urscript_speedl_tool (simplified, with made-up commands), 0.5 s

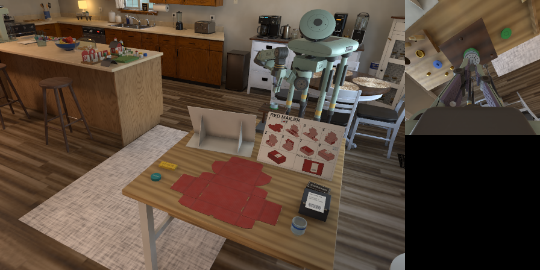R 508 620 1809, -1 100 0, -55 0 83, 11. Base. Camera 927, 1 48 88, 100 -2 0

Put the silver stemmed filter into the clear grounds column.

speedl(in_tool([-0.014, -0.004, 0.055, 0.00, 0.00, 0.00]), a=5)
rq_move(240)
set_base([0.000, 0.000, 0.000])
